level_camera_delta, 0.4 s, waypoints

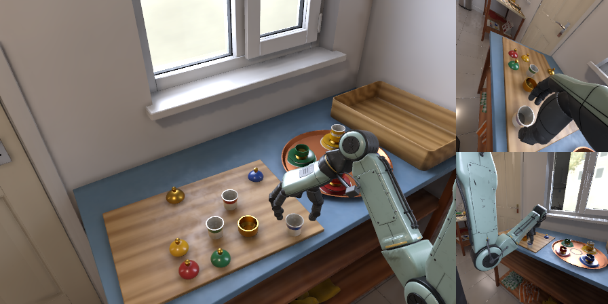R 157 697 635, 0 100 0, -98 0 20, 67, tips 19 13 149, 31 99 150, 8 99 150, -13 49 80. Base. Camera 1543, -3 60 80, 100 4 0

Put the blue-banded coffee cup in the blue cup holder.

R499516500500500500494t500504500i499498500m500498500r500500500 B500500500
